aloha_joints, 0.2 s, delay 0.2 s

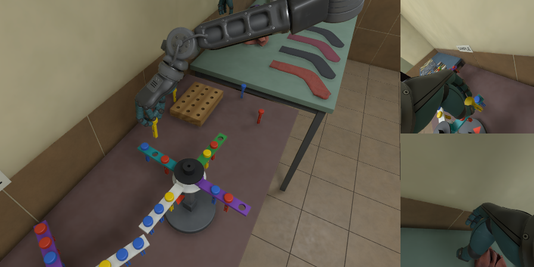R joints -30 12 -28 135 -41 -97 78, 282 -209 248, 0 0 -100, 57 -82 0, 60, tips 15 9 124, 21 84 125, 4 84 125, -12 85 122. L joints 23 78 -41 82 49 -46 59, 514 652 305, 0 0 -100, -75 -66 0, 18, tips 16 -30 124, 23 -64 126, 7 -62 125, -10 -43 55. Torso joints 572. Base. Camera 369 1155 797, 2 -67 -74, -100 -4 2
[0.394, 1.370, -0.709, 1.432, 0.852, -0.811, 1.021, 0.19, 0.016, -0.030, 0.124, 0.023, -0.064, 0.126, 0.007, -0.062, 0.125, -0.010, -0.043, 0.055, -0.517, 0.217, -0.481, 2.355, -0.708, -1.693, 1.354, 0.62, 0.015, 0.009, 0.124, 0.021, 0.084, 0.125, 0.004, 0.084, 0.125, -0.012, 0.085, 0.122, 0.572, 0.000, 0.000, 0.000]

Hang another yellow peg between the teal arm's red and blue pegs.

[0.423, 1.315, -0.696, 1.256, 0.887, -0.779, 0.925, 0.04, 0.016, -0.037, 0.122, 0.024, -0.061, 0.124, 0.006, -0.058, 0.124, -0.010, -0.043, 0.055, -0.516, 0.217, -0.482, 2.354, -0.708, -1.694, 1.353, 0.62, 0.015, 0.009, 0.124, 0.021, 0.084, 0.125, 0.004, 0.085, 0.125, -0.013, 0.085, 0.122, 0.572, 0.000, 0.000, 0.000]
